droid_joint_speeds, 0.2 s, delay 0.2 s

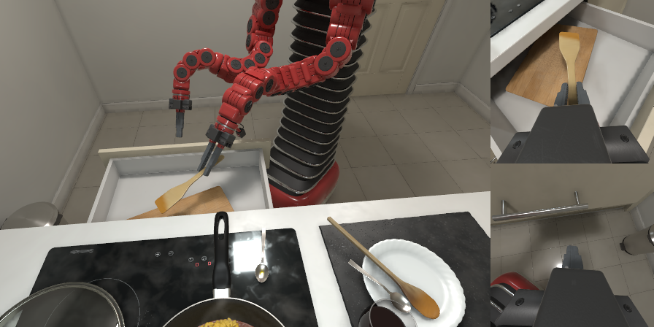R joints 35 6 -28 27 -26 -36 -68, 636 -207 40, 49 29 -82, 50 -87 -1, 0. L joints 15 11 -29 21 -47 -25 -10, 759 77 123, 71 -1 -71, -3 -100 -2, 16. Torso joints 643. Camera 1129 574 756, -53 -47 -71, -65 76 -2

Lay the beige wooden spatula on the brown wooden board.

[-0.01, 0.00, 0.00, 0.00, 0.00, 0.00, 0.00, 1.00, 0.28, 0.26, 0.19, -0.37, 0.59, 0.25, 0.29, 1.00, 0.000]
